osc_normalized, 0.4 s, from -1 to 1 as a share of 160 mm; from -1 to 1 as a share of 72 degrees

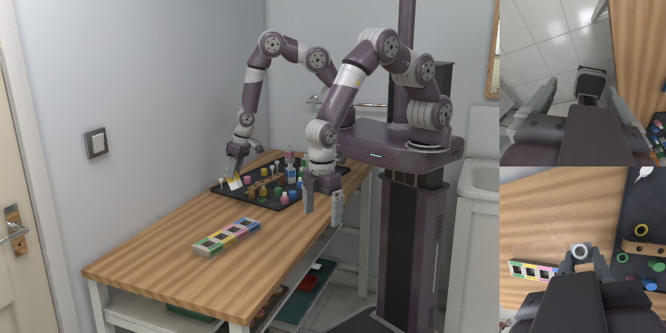R 388 -407 152, 23 -15 -96, -87 -48 -13, 36. L 482 172 212, 0 0 -100, 0 -100 0, 94. Base. Camera 1270 996 742, -53 -78 -32, -81 58 -5

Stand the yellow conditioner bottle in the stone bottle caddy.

[0.480, 0.376, -0.046, -0.207, -0.099, 0.486, 0.35, 0.000, 0.000, 0.000, 0.000, 0.000, 0.000, -1.00, 0.000, 0.000, 0.000]
